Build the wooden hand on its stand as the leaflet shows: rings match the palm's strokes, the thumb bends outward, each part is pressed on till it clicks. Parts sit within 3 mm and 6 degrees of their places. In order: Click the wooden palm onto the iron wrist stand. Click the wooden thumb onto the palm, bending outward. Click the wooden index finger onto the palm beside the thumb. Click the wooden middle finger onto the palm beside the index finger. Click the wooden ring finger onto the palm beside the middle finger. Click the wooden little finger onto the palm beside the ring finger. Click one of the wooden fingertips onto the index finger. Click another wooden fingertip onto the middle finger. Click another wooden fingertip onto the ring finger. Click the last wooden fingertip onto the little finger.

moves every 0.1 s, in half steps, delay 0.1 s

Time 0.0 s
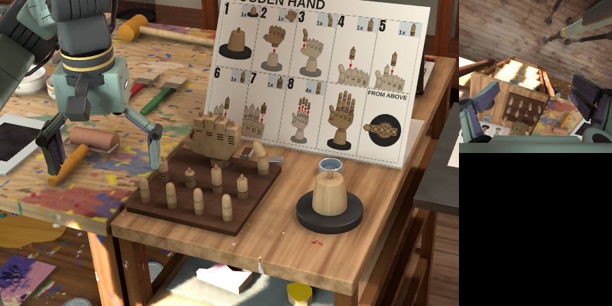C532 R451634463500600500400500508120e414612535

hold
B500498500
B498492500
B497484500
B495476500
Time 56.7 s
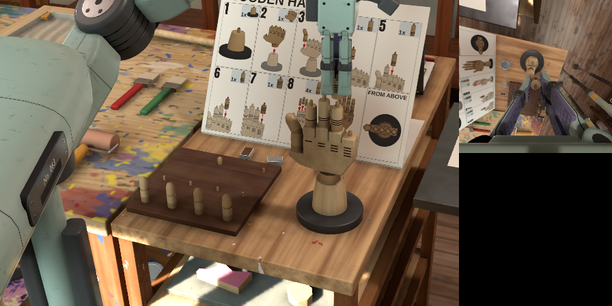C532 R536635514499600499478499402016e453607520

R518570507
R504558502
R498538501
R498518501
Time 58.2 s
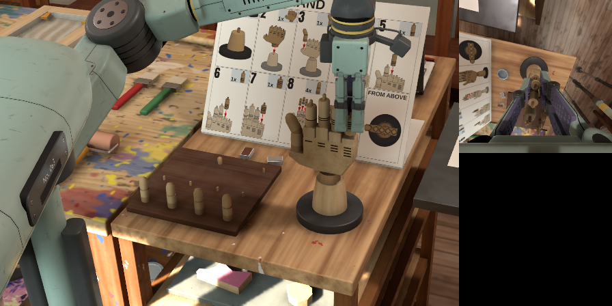C532 R539651515500600500478500402016e452613525

R500514500
R500516500
hold
R500510500
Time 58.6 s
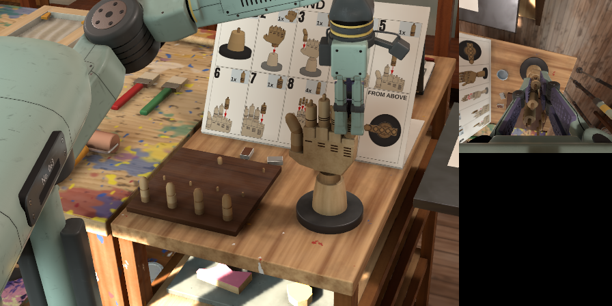C532 R539651515501600500478500402016e452614525

R500504500
R500498500
R500494500
hold
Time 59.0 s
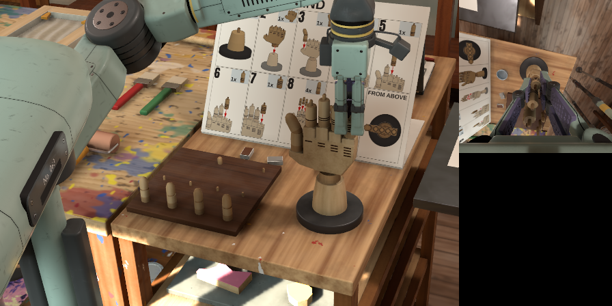C532 R539651515500600500478500402016e452614525

hold
hold
R500500500
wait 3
R500500500500500500510
hold
hold
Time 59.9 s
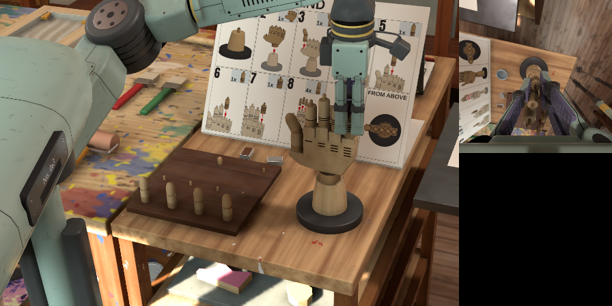C532 R539651515500600500478500402018e452614525

hold
R500492500500500500508
R500476500
R498454501
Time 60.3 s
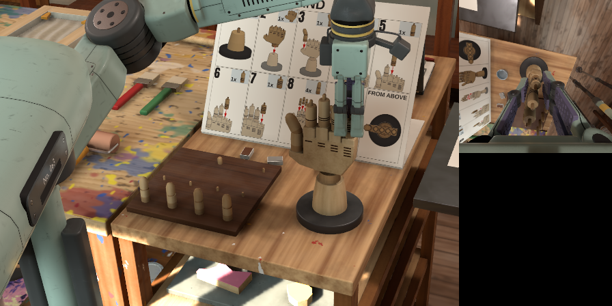C532 R539650515500600500478500402033e452613524

R494432502
R481424502500502500500
R455438507500504500500
R427466513500506500500
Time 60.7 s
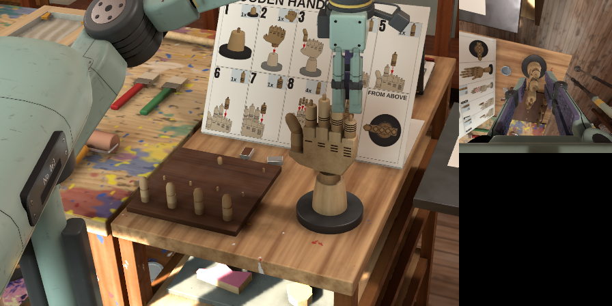C532 R537638515500600500477500403034e452608521

R406496519500510500500
R396516519501512502500
R395530517500512503500
R397538516498514501500
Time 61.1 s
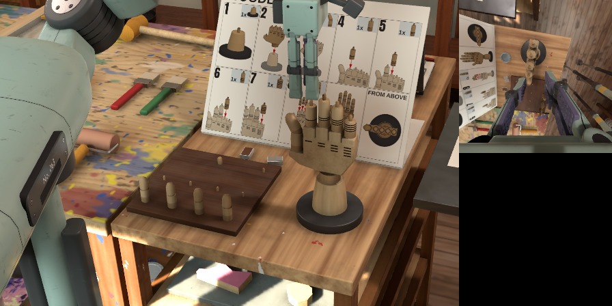C532 R516636519501600501470501405034e429607531

R401544518498516501500
R401548518498516501500
R401552518500516503500
R404554515500516503500
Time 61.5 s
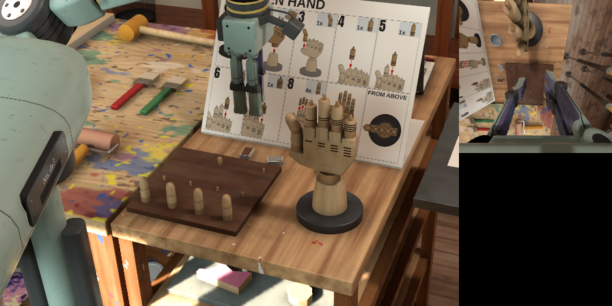C532 R498644523501600501461501408034e413611536

R402558517498516501500
R405558517498516501500
R408558517498516501500e405546497
R408562515500514503500e400528481
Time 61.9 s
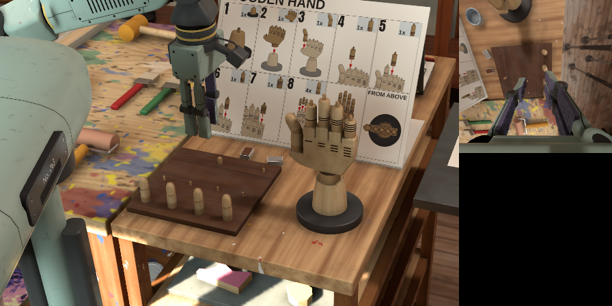C532 R478655526501600501451501413034e392621539

R408564515500514503500e401532475
R415562514498512501500e405520464
R425558514498510501500e415514461
R440550510
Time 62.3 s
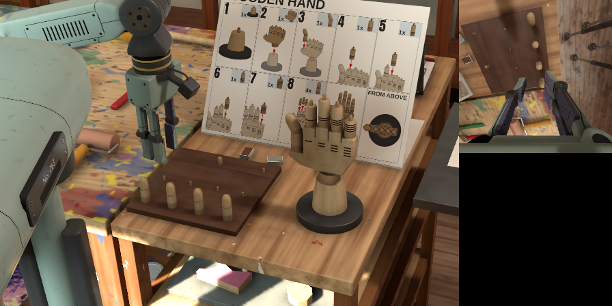C532 R457670530501600500441501419034e367628532

R464536505
R482522503
R493510500
hold
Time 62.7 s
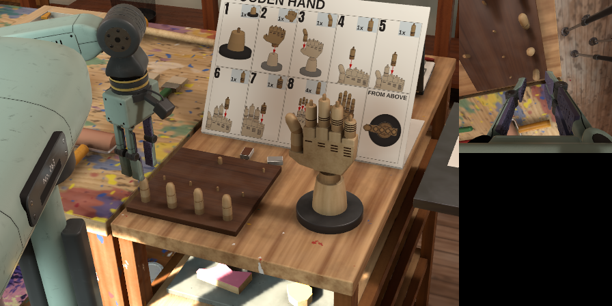C532 R450676531500600500440500420034e361631530

R500500500500502500500
hold
hold
R502512499
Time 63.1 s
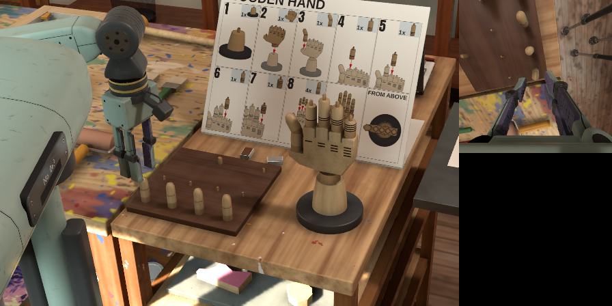C532 R450677531500600500439500420034e361632530

R502526499
R500542500
R500550500
R500542500
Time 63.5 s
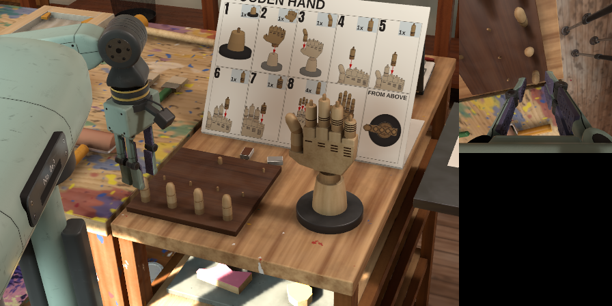C532 R450683531500600500439500420034e361635531

R502528499
hold
R500504500
hold
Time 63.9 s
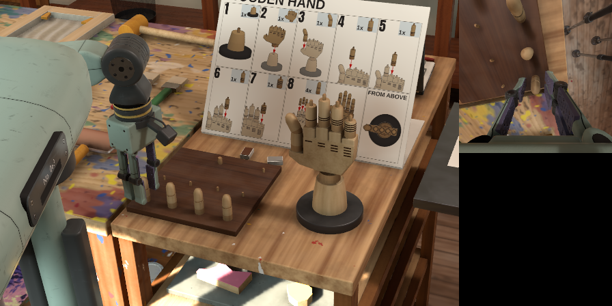C532 R450688531500600500439500420034e360637531

R500500500500500500466
hold
hold
hold
hold
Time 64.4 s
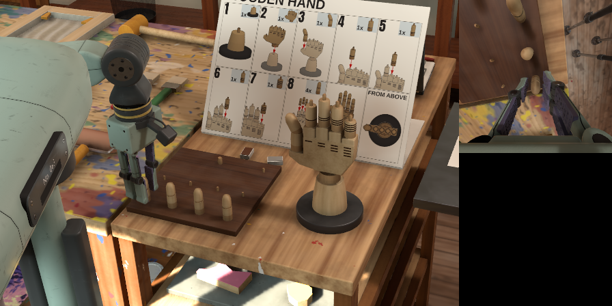C532 R450688531500600500439500420023e360637531

hold
hold
hold
hold
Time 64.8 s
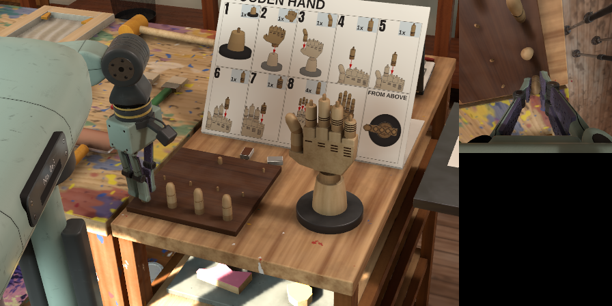C532 R450688531500600500439500420015e360637531

hold
R500484500
R503466500
R520442497
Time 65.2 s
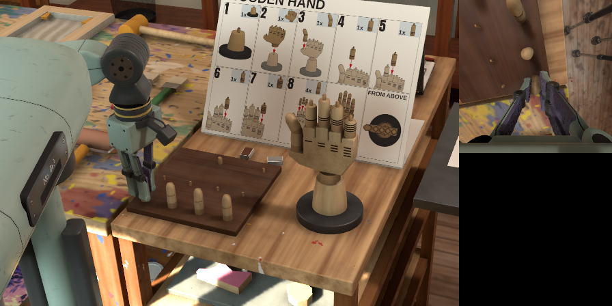C532 R450686531500600500440500420014e361635531

R542428496
R565420493
R577422492
R586426490
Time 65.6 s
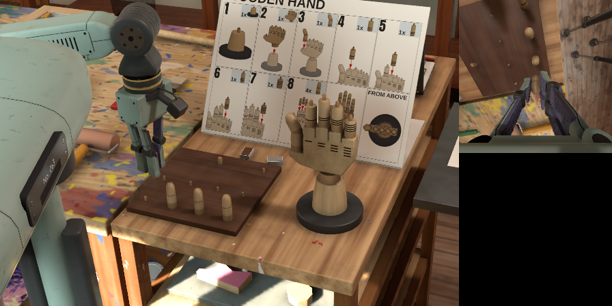C532 R460671530500600500439500420014e374625534

R588428491
R590432489
R590436489
R590438489
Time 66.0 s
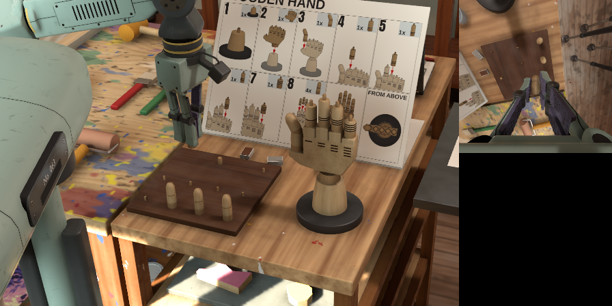C532 R478656528499600500439500420014e394615536

R593438490
R596440490e608490500
R596444490e612498498
R596450490
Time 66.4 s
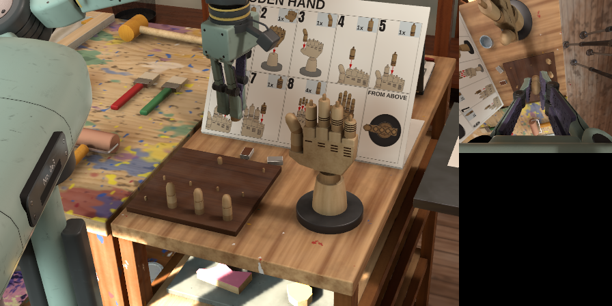C532 R496645525500600500439499420014e410611536

R597452489
R592464488
R581480491
R556498495
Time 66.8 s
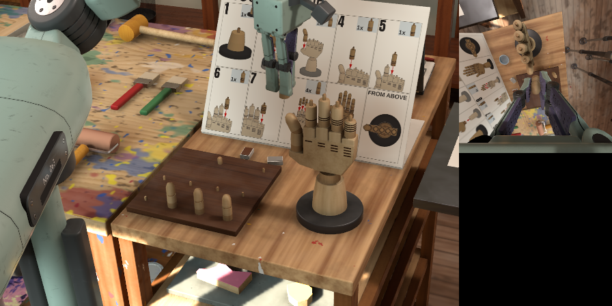C532 R518634522499600499439499420014e437607528

R529510498
R508512501
R501506502
hold
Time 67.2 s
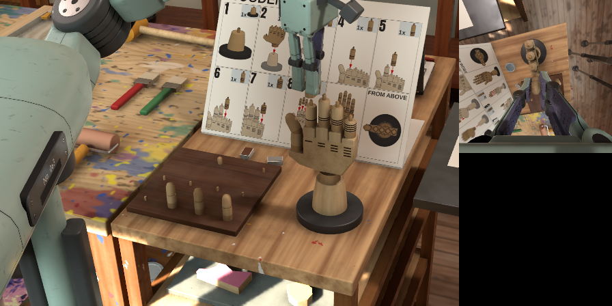C532 R524635522500600500439500420014e440608528

hold
hold
R501504502
R501508502
R501512502
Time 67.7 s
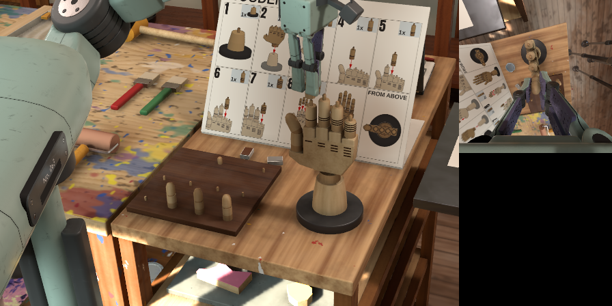C532 R524636522500600500440500420014e440608528

R501516502
R500518500
R500520500
R501520502
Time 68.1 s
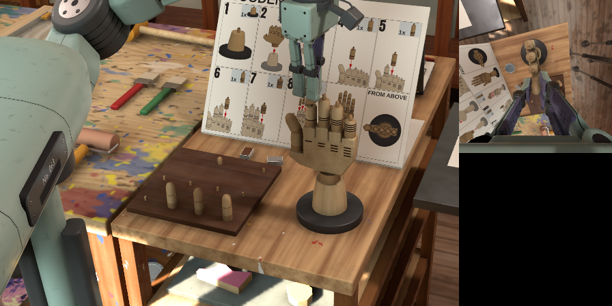C532 R524638522500600500439500420014e439609529

R501520502
R501514502
hold
R501510502
R501506502
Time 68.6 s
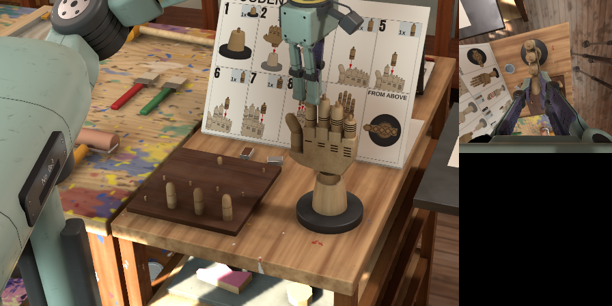C532 R524640522500600500440500420014e439610529

R500502500
R500500500
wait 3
R500500500500500500510
hold
hold
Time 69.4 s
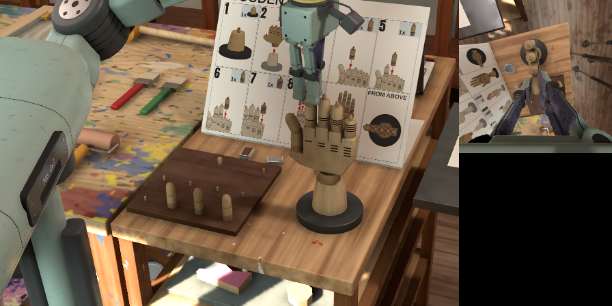C532 R524640522500600500440500420014e439610529

hold
hold
hold
hold
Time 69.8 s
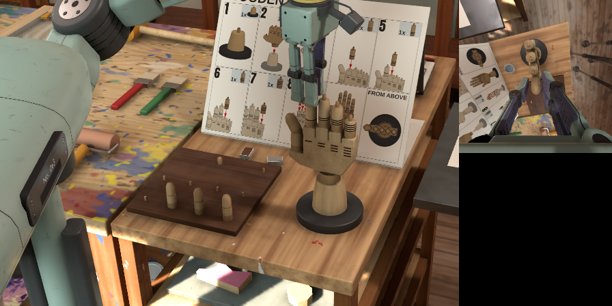C532 R524640522500600500440500420025e439610529

hold
R500490500500500500509
R500476500
R496460501
R485448504500498500500
